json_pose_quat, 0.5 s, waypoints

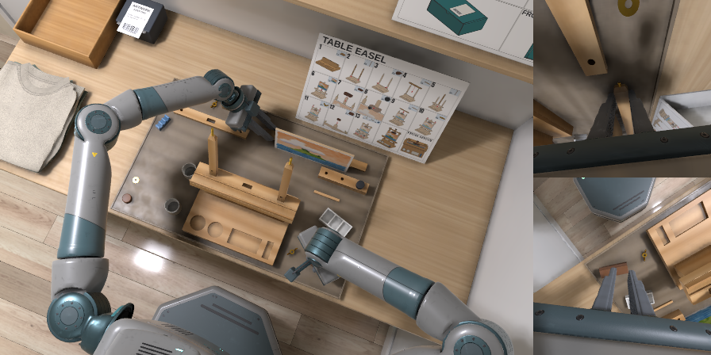R 423 -181 156, 0 0 -100, 60 80 0, 22. L 745 97 29, 5 -58 -81, 100 9 0, 25. Camera 235 -135 1455, 25 12 -96, 43 -90 0
{"right": {"position": [0.423, -0.181, 0.156], "rotation": [0.001, -0.318, -0.948, -0.001], "gripper": 0.022}, "left": {"position": [0.745, 0.097, 0.029], "rotation": [0.226, 0.643, 0.701, -0.209], "gripper": 0.025}}

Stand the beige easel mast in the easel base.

{"left": {"position": [0.765, 0.099, 0.101], "rotation": [0.233, 0.655, 0.691, -0.198], "gripper": 0.000}}
